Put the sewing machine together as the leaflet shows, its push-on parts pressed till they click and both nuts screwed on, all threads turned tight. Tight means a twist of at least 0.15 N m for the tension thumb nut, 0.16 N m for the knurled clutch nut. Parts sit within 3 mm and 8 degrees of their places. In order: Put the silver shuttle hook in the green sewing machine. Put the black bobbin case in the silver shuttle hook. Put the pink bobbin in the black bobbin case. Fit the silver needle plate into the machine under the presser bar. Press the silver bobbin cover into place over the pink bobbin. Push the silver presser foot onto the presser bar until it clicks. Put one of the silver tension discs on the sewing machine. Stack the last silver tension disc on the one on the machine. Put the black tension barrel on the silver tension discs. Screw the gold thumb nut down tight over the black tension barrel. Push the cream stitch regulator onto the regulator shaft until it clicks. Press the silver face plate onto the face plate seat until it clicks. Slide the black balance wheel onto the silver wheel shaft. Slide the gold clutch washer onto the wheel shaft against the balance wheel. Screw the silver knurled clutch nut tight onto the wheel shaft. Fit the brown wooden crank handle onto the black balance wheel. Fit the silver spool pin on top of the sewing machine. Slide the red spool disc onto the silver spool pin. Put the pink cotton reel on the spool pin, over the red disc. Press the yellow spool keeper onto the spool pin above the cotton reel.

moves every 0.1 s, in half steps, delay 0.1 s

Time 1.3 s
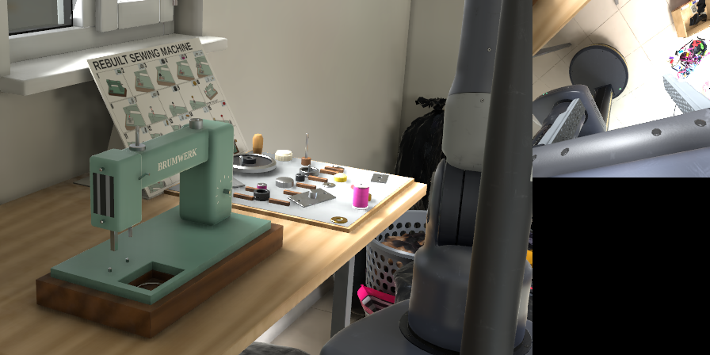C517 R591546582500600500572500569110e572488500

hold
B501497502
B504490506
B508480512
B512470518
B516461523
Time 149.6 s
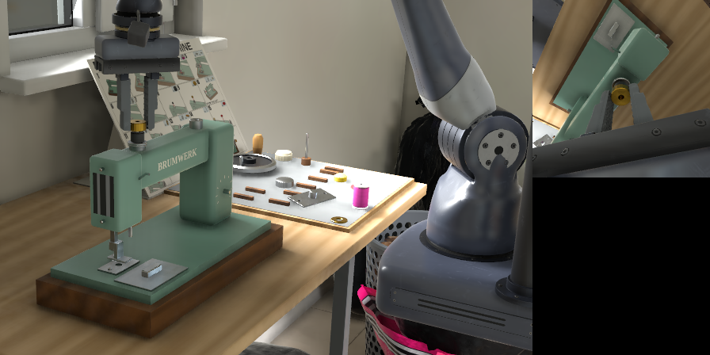C517 R459573549500600500407500463024e541502565

R502502502498598500500
R502504502500596500500
R502502502500586500500
R502502502500560500500
R502504502500540500500
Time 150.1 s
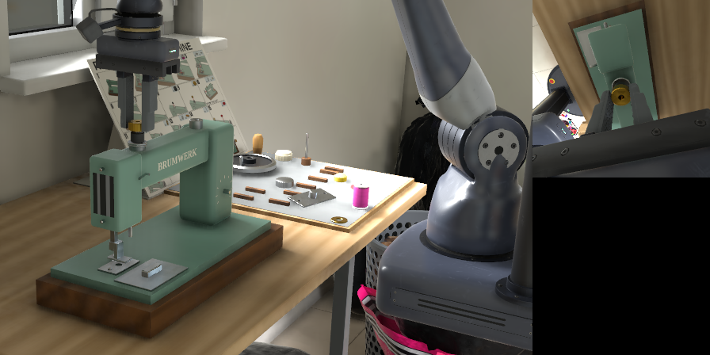C517 R459573549500600500409500541024e541502565

R502504502500534500500
R502502502500532500500
R502502502498532500500
R502502502498532500500
R502504502500542500500
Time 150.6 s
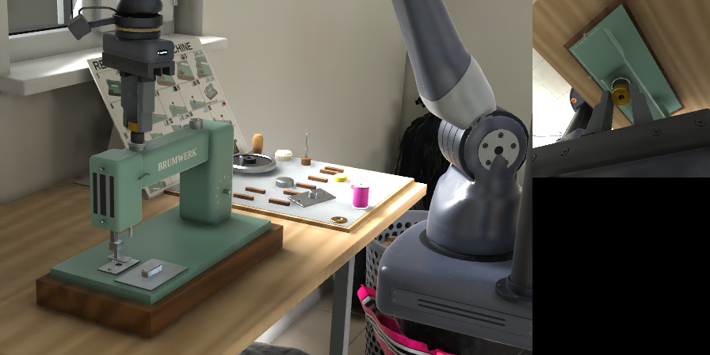C517 R459573549500600500430500572024e542502565

R502504502500566500500
R502502502498586500500
R502502502498594500500
R502502502498596500500
R502504502498594500500
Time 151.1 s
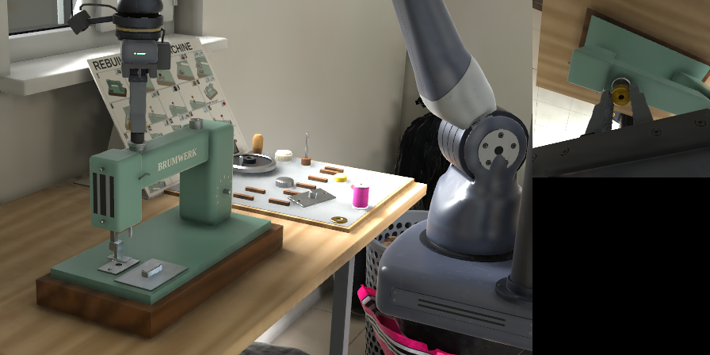C517 R459573549499600500490500600024e542502565

R502502502498594500500
R502502502498596500500
R502504502498596500500
R502504502498596500500
R502502502498596500500
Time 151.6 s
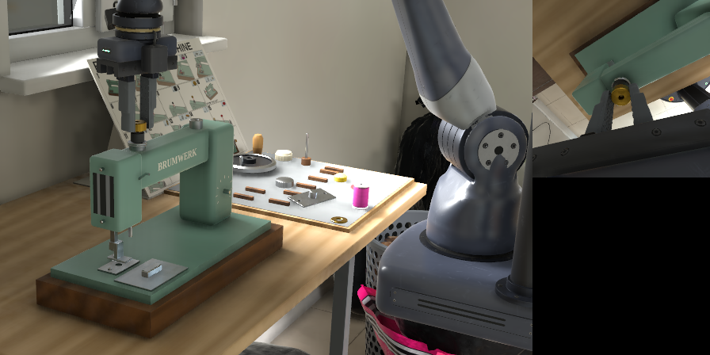C517 R459573549499600500571500571024e542502565

R502502502498594500500
R502502502498596500500
R502502502498596500500
R502502502500596500500
R502502502500596500500
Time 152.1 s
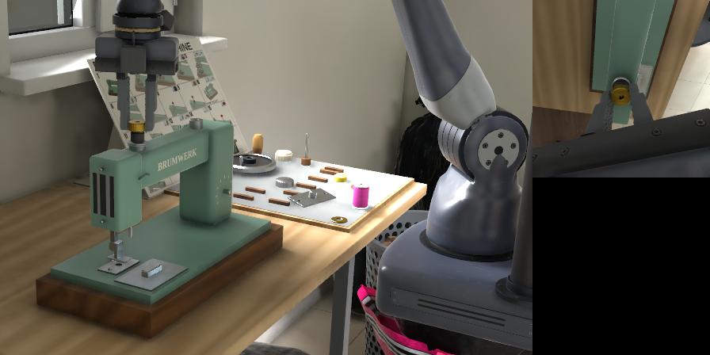C517 R459573549499600500599500489024e541502565

R502502502500596500500
R502504502498594500500
R502502502498590500500
R502502502500560500500
R502502502500524500500
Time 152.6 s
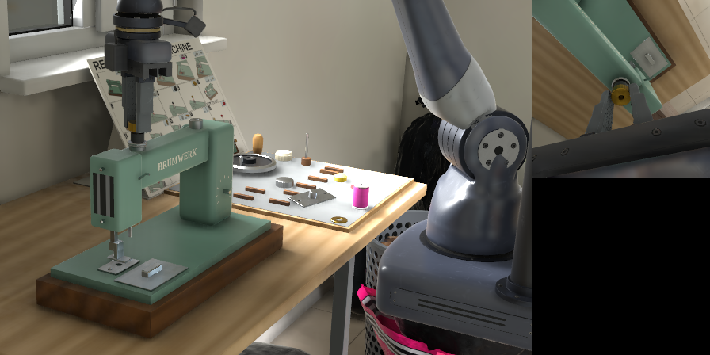C517 R459573549499600500555500417024e541502565

hold
hold
R502498502
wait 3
R502498502500500500510
R502498502500500500509
hold
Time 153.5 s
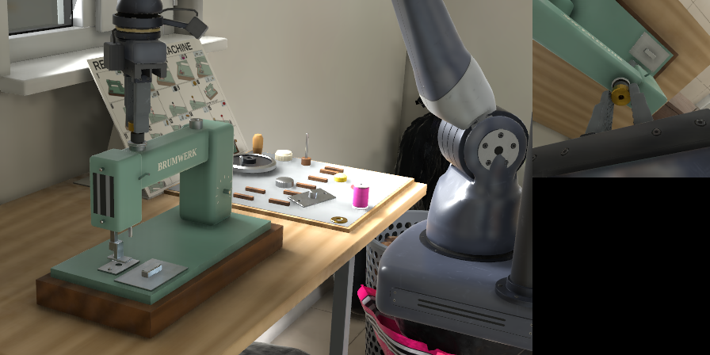C517 R459573549499600500546500411025e542502565

hold
R502500502500486500500
R502502502500446500500
R502502502500410500500
R504500502500396500500
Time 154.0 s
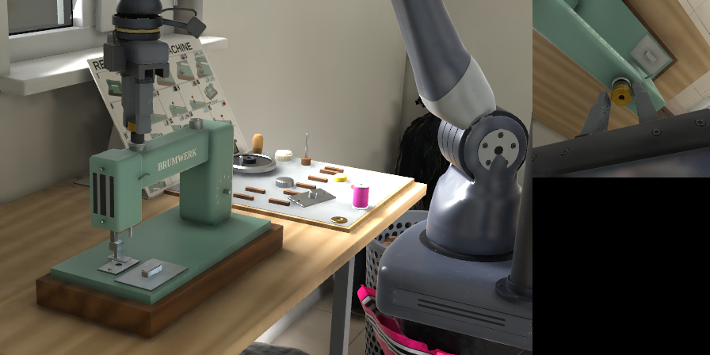C517 R459574549499600500554500416033e541502565

R504498502500392500500
R502498502500392500500
R502498502500392500500
R502500502500392500500
R502498502500392502500
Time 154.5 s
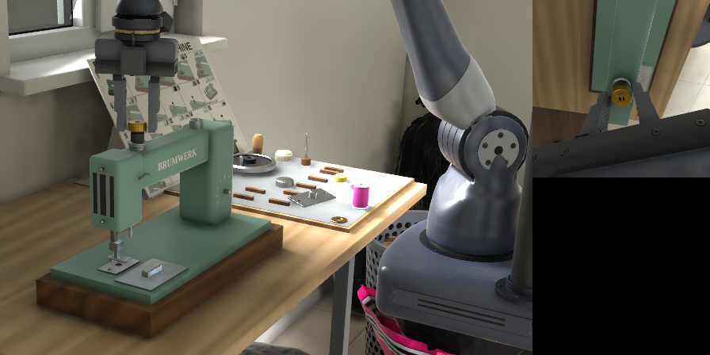C517 R459574549500600500600500510033e541502565

R502498502500392502500
R502498502502394500500
R502498502502394500500
R502498500500394500500
R504498500500394500500
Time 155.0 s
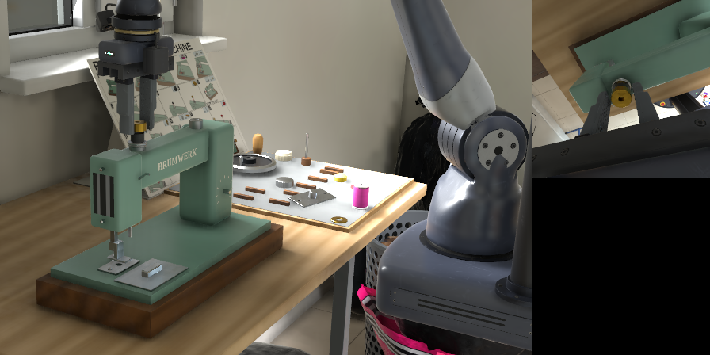C517 R459574549500600500544500590033e541502565

R502500502500392500500
R502498502500392502500
R502498502500392502500
R504498502502392500500
R502498502502392500500
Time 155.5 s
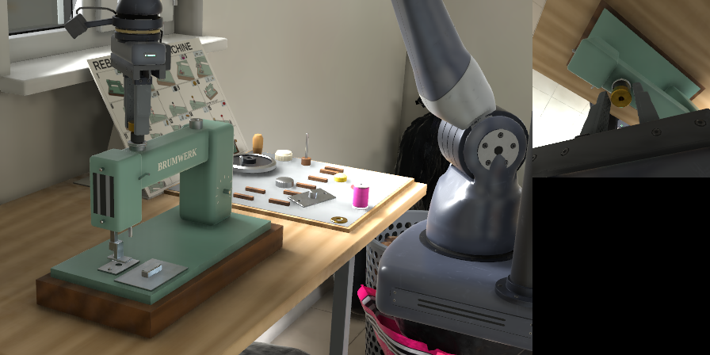C517 R459574549499600499447500585033e541502565

R502498502500392500500
R502498502500392500500
R502498502500394502500
R502498502500392502500
R502498502502392500500
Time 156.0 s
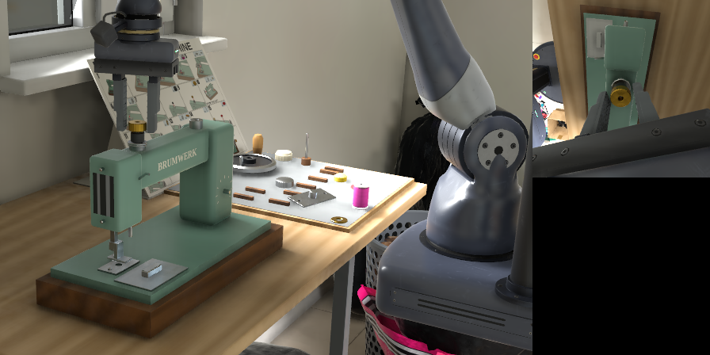C517 R459574549500600500400500500033e541502565

R502500502502392500500
R502500500500394500500
R504498502500394500500
R504498502500392502500
R502498502500404502500
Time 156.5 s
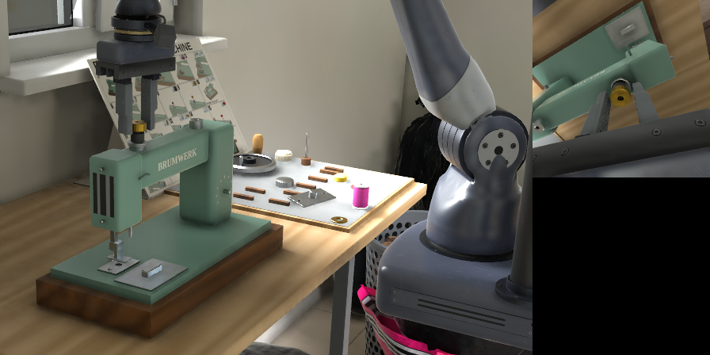C517 R459574549500600500447500415033e541502565

R502498502500446500500
R502498502500484500500
hold
R502498502500500500467
hold
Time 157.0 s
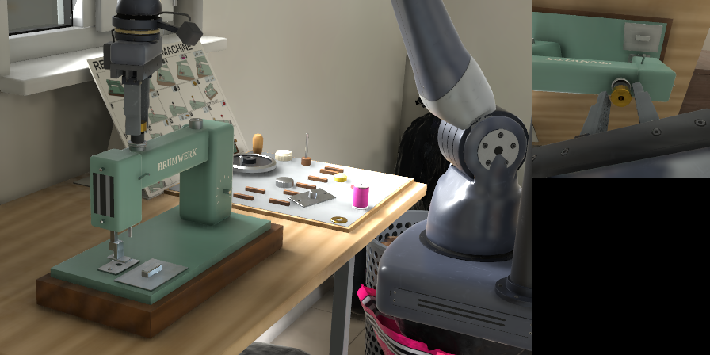C517 R459574549500600500489500401033e541502565

hold
hold
hold
hold
R502498502500514500500
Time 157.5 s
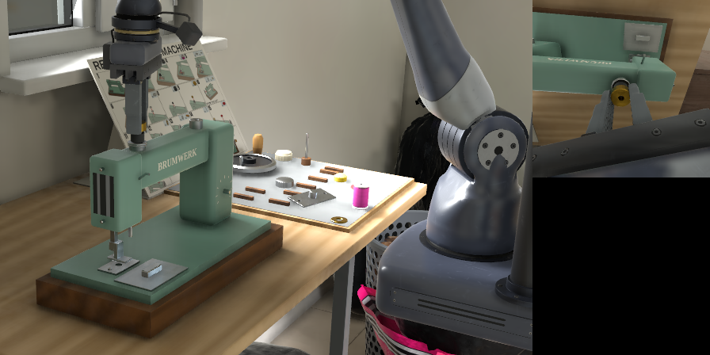C517 R459574549500600500489500401023e541502565

R502498502500554500500
R502498502500592500500
R502498502498606500500
R502498502498608500500
R502498500500608500500
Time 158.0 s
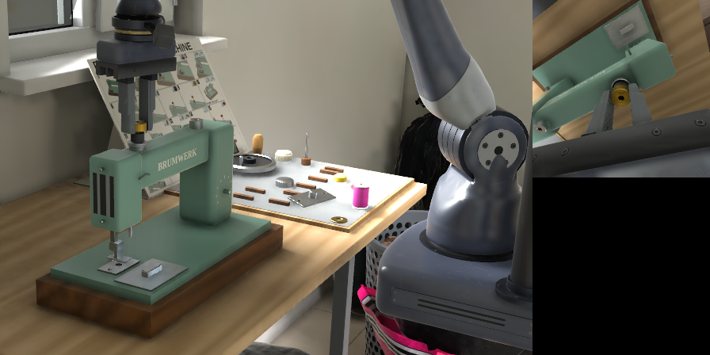C517 R459574549500600500429500430023e541502565

R502498500498606500500
R502498500498608500500
R502498500500608500500
R502498500498608502500
R502498500498606502500
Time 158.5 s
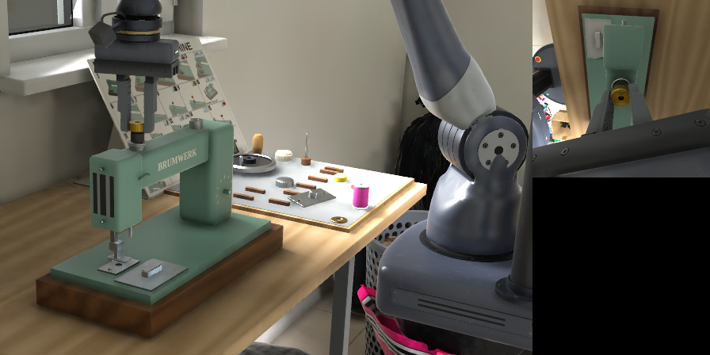C517 R459574549500600500403500524023e541502565

R502498500498606500500
R502498500498608500500
R500498500498608500500
R500498500498608500500
R500498502498606500500
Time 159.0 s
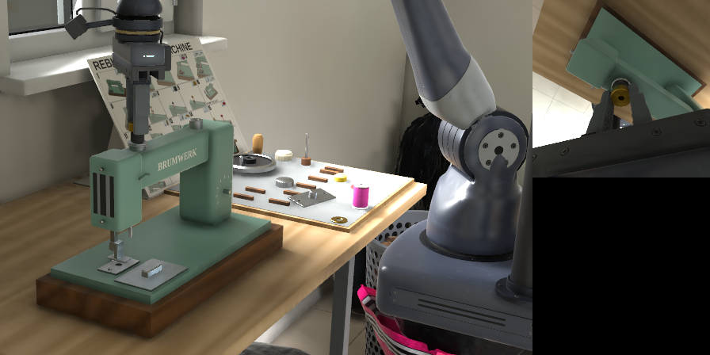C517 R459574549500600500469500595023e541502565

R500498502498606500500
R500498502498608502500
R500498502498608502500
R500498502498608500500
R500498502498608502500
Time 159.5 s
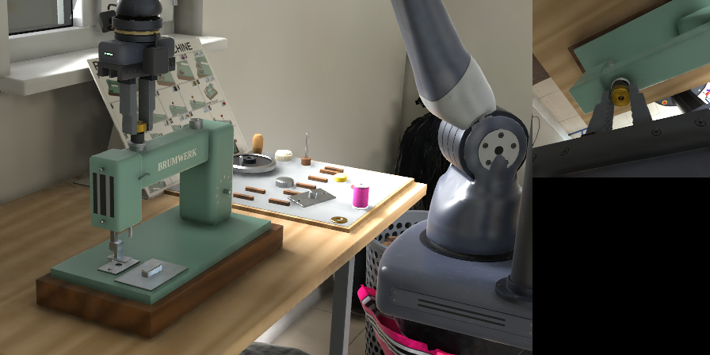C517 R459574549500600500564500577023e541502565

R500498502498608502500
R500498502498608502500
R502498502498610502500
R502498502498608502500
R502498502498608502500
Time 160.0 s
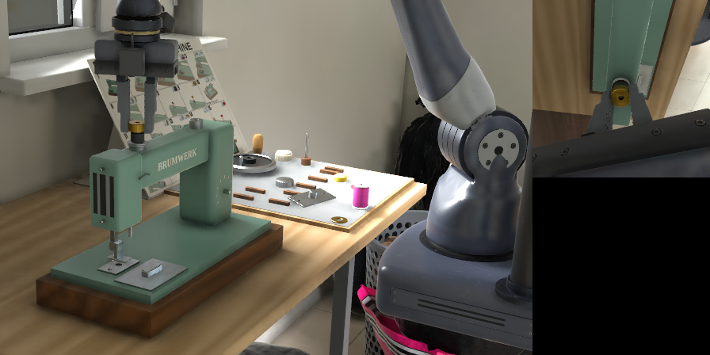C517 R459574549500600500599500485023e541502565

R502498502500606500500
R502498502500606500500
R502498502500596500500
R502498502500554500500
R502498502500516500500
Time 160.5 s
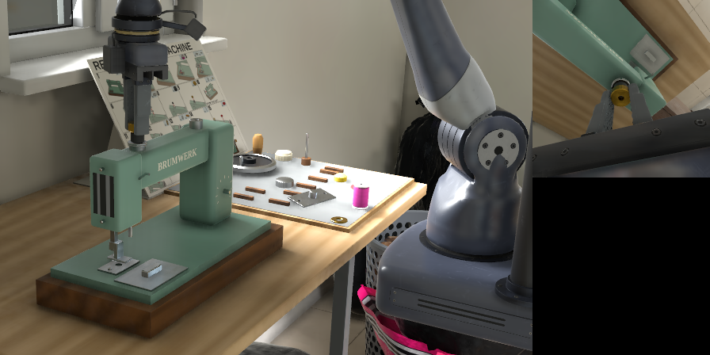C517 R459574549500600500548500412023e541502565

hold
hold
R502498502500500500510
hold
hold
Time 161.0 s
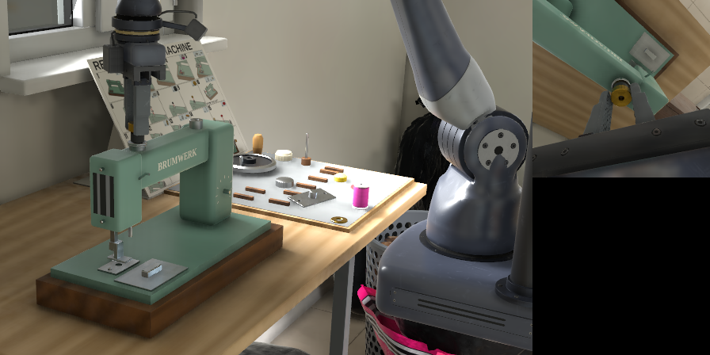C517 R459574549500600500546500411032e541502565

hold
R504498502500486500500
R504498502500446500500
R502498502500410500500
R502498502500396500500
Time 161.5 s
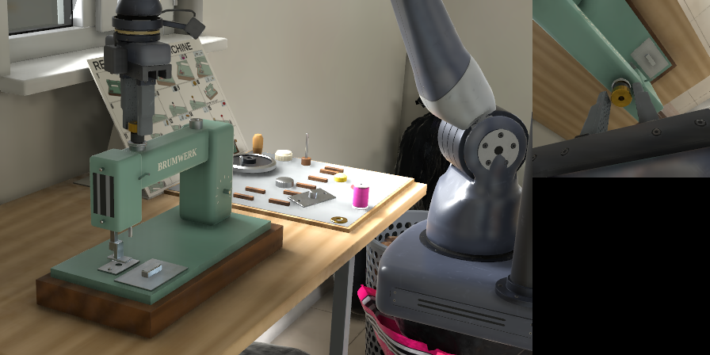C517 R459574549500600500568500426033e541502565

R502498502500392500500
R502498502500392502500
R502498502500392502500
R502498502500390500500
R502500502500392500500
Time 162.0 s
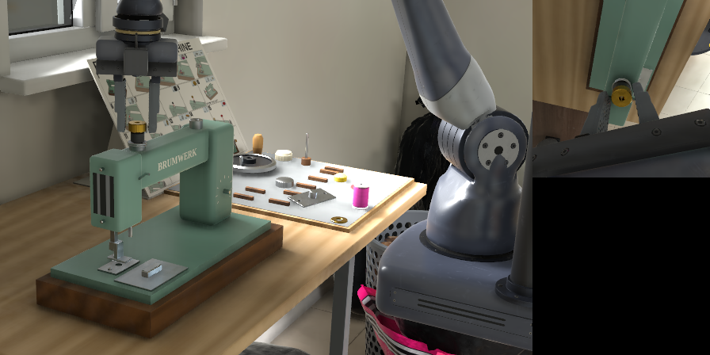C517 R459574549499600500598501519033e541502565

R502500502500394500500
R504498502502394500500
R502498500502392500500
R502498500500392500500
R502498502500392500500
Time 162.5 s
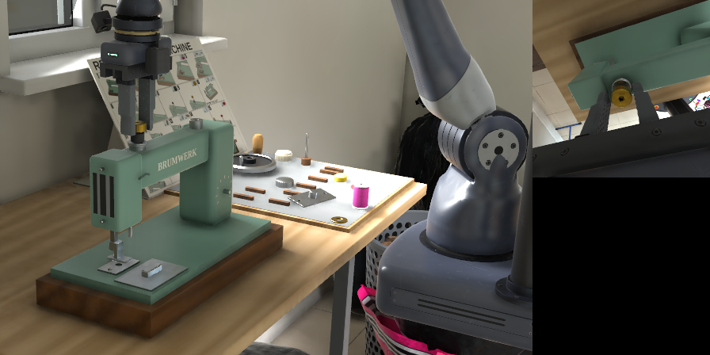C517 R459574549500600500535500594033e541502565

R504498502500392500500
R502498502500392500500
R502498502500392502500
R502498502500392502500
R504498502502394500500
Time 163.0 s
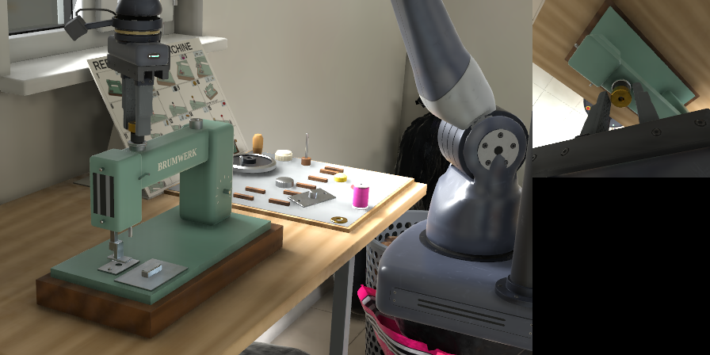C517 R459574549500600499447500585033e541502565

R502498502502392500500
R502498502500392500500
R502498502500392500500
R502498502500390502500
R502498502500390502500
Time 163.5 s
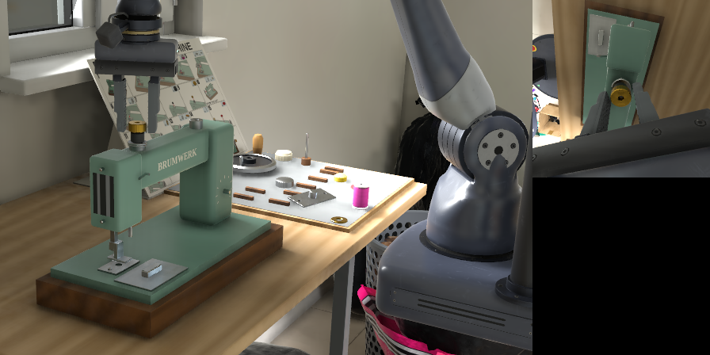C517 R459574549500600500401500490033e541502565

R502498502502392500500
R502500502502394500500
R502500500500394500500
R504498502500392502500
R502498502500404502500
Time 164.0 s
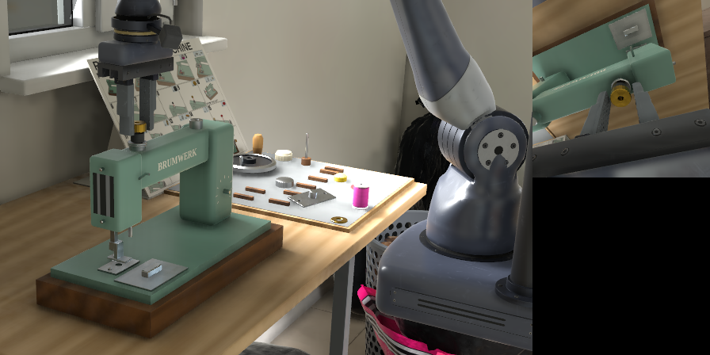C517 R459574549500600500457500410033e541502565

R502498502500448500500
R502498502500484500500
hold
R502498502500500500467
hold
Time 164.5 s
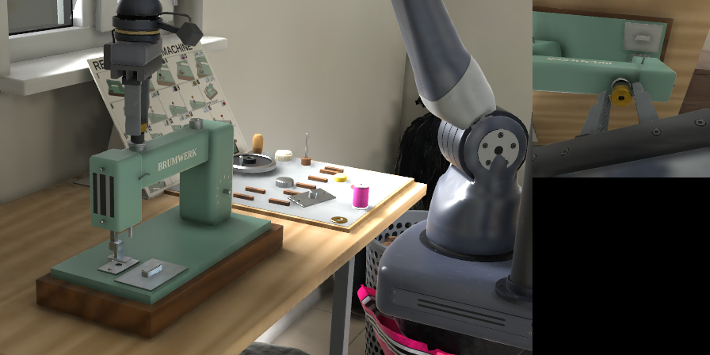C517 R459574549499600500490500401033e541502565

hold
hold
R504498502500514500500
R504498502500554500500
R504498502498592500500
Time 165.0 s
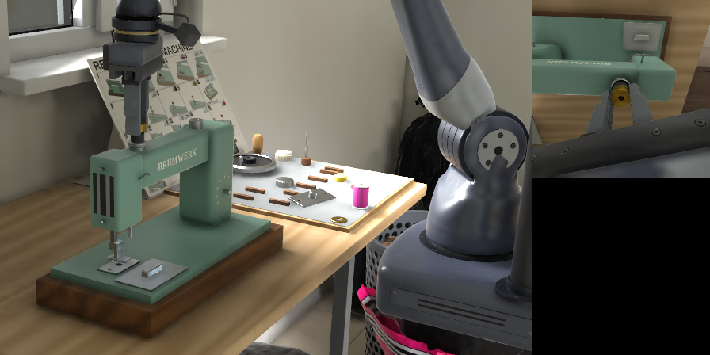C517 R459574549500600500480500402024e541502565

R504498502498606500500
R502498502498606500500
R502498500498606500500
R502498500498608500500
R502498500500608500500
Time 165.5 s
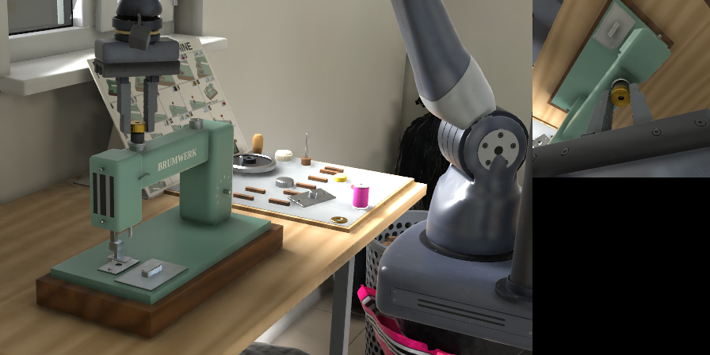C517 R459574549500600500407500463024e541502565

R502498500498608500500
R502498500498608500500
R502498500498608500500
R502498500500608500500
R502498500500606500500
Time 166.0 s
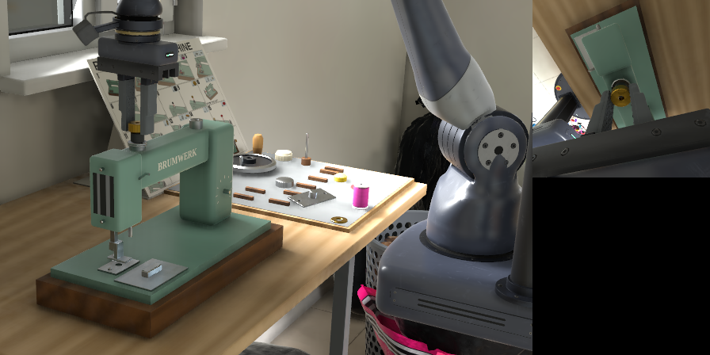C517 R459574549500600500420500560024e541502565

R500498500498608500500
R500498500498608500500
R502498502498606500500
R502498502500606500500
R502498502500608500500
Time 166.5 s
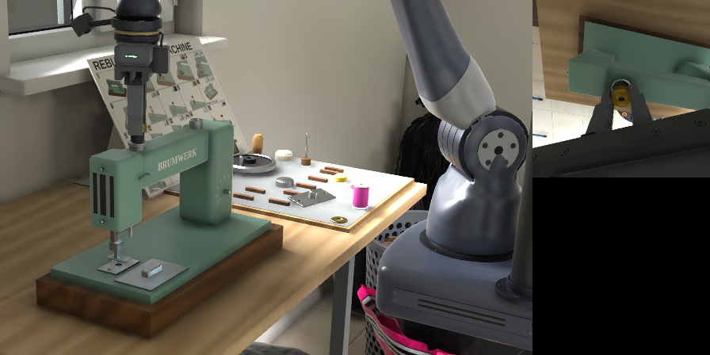C517 R459574549500600500508500600023e541502565

R502498502498610500500
R502498502498608500500
R502498502498608500500
R502498500498608500500
R502498500498608502500
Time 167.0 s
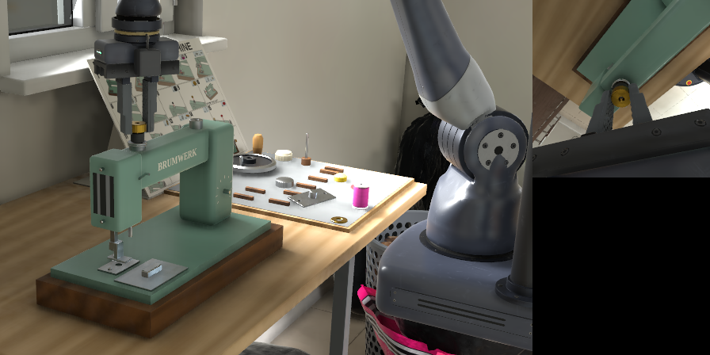C517 R459574549500600500589500545023e541502565

R502498500498608502500
R502498500498608500500
R502498500498608500500
R502498500498606502500
R502498500500608502500
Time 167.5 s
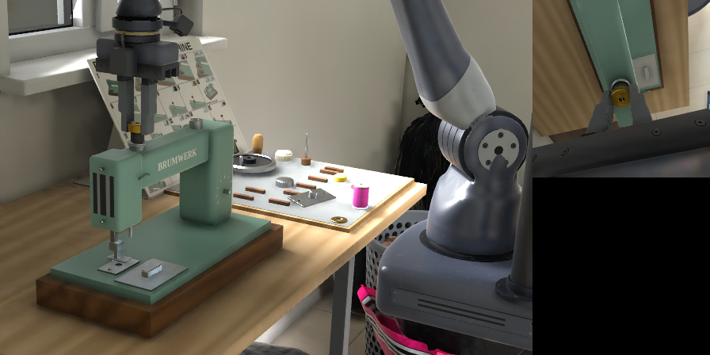C517 R459574549500600500585500448023e541502565

R502498500500596500500
R500498502500556500500
hold
hold
R500498500500500500510
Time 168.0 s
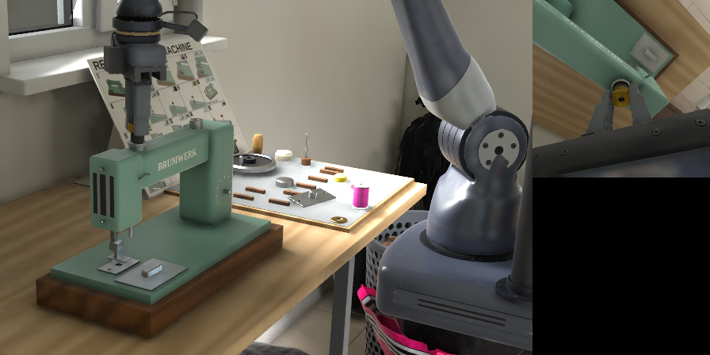C517 R459574549500600500545500411023e541502565

hold
R502498502
hold
R504498502500498500500
R502498502500466502500
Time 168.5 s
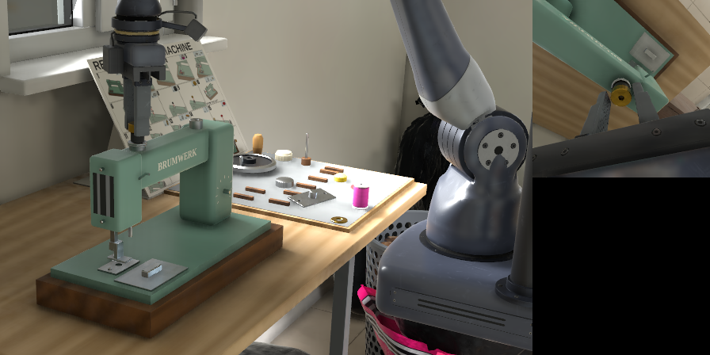C517 R459574549500600500545500411033e541502565

R502498502500424502500
R502498502500398500500
R502500502500392500500
R502500502500394500500
R504498502500394500500
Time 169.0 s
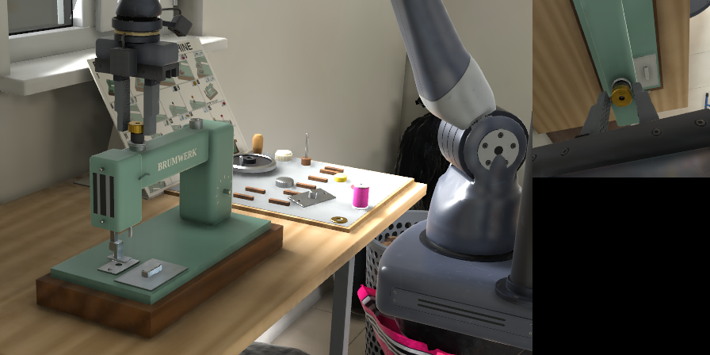C517 R459575549499600500595500469033e541502565

R504498502500392500500
R502498502500392500500
R502498502502392500500
R502498502502392502500
R502498502500392502500
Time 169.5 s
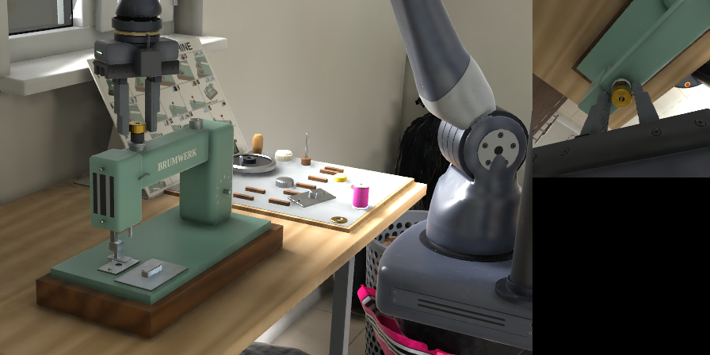C517 R459574549500600500583500557033e541502565

R502498502500392500500
R502498502500392500500
R502498500500392500500
R504498502502392500500
R504500502502392500500
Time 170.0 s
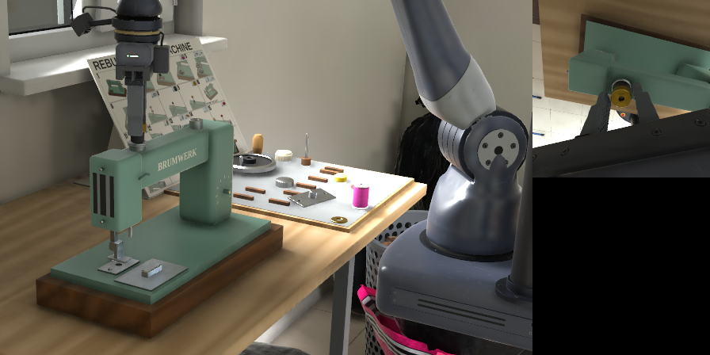C517 R459574549499600499496501600033e541502565

R502498502500392500500
R502498502500392500500
R502498502500392502500
R502498502500392502500
R502498502502394500500
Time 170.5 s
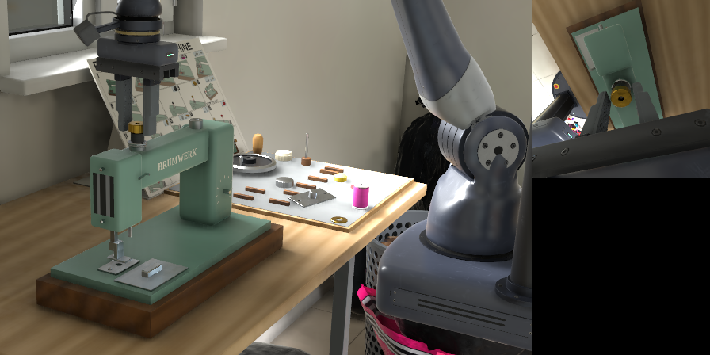C517 R459574549499600499408500539033e541502565

R502498502502394500500
R502498500500392500500
R502498502500392502500
R502500502500392502500
R502498502500392500500
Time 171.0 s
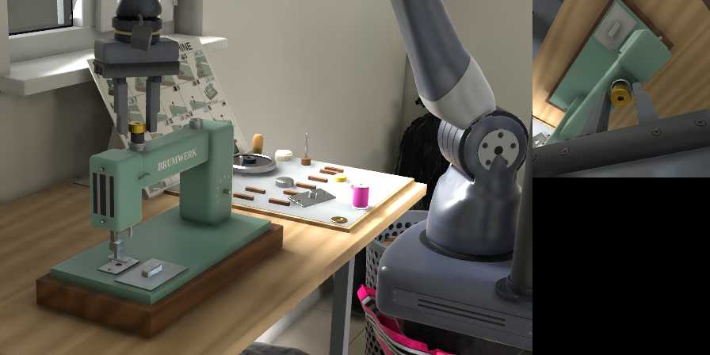C517 R459574549499600500418499442033e541502565

R502498502502392500500
R502498502500394502500
R504498502500424500500
R504498502500468500500
hold
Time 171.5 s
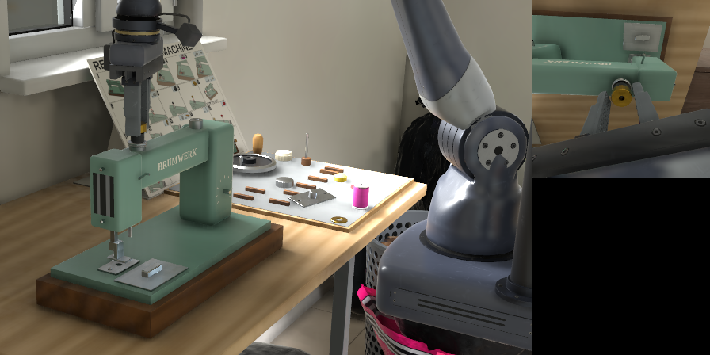C517 R459574549500600500489500401033e541502565

R502498502500500500467
hold
hold
hold
R502498502500502502500
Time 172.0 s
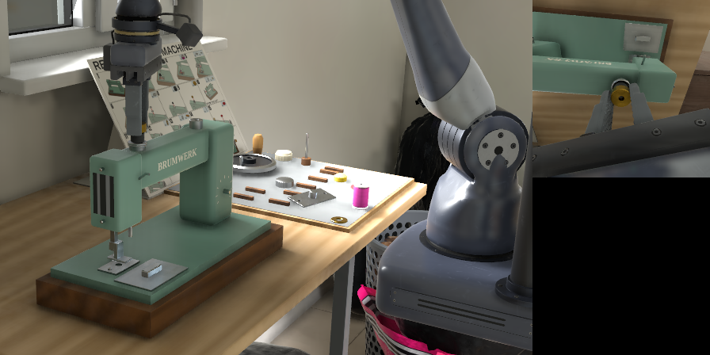C517 R459574549500600500490500401025e541502565

R502498502500534500500
R502498502500576500500
R502498502500600500500
R502498502498606500500
R502498502498608500500
